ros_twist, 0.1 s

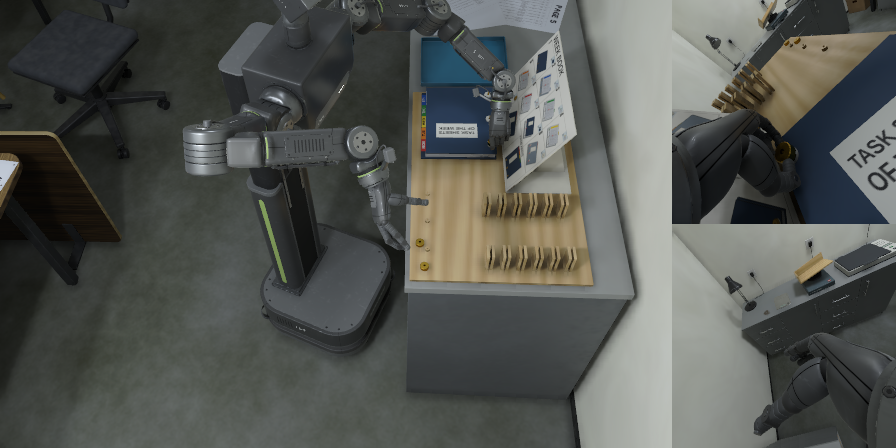R 496 -344 516, 83 20 -53, -4 -91 -41, 81, tips 13 -10 103, 18 89 104, 3 90 105, -11 90 102, -24 88 86. L 488 332 46, 0 -1 -100, -31 95 -1, 10, tips 15 -23 90, 15 -55 92, 6 -36 58, -8 -33 52, -17 -33 47. Base. Camera 765 -1049 1624, -31 48 -82, 89 44 -8

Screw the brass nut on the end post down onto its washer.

right_twist: {linear: {x: 0.000, y: 0.000, z: 0.000}, angular: {x: 0.00, y: 0.00, z: 0.00}}
right_gripper: {position: 0.081}
right_thumb: {thumb_x: 0.000, thumb_y: 0.000, thumb_z: 0.000}
right_index: {index_x: 0.000, index_y: 0.000, index_z: 0.000}
right_middle: {middle_x: 0.000, middle_y: 0.000, middle_z: 0.000}
right_ring: {ring_x: 0.000, ring_y: 0.000, ring_z: 0.000}
right_little: {little_x: 0.000, little_y: 0.000, little_z: 0.000}
left_twist: {linear: {x: 0.000, y: 0.000, z: 0.000}, angular: {x: -0.05, y: -0.01, z: -1.27}}
left_gripper: {position: 0.000}
left_thumb: {thumb_x: 0.000, thumb_y: 0.000, thumb_z: 0.000}
left_index: {index_x: 0.000, index_y: 0.000, index_z: 0.000}
left_middle: {middle_x: 0.000, middle_y: 0.000, middle_z: -0.013}
left_ring: {ring_x: 0.001, ring_y: 0.000, ring_z: -0.010}
left_little: {little_x: -0.005, little_y: 0.005, little_z: -0.014}
cmd_vel: {linear: {x: 0.000, y: 0.000}, angular: {z: 0.00}}
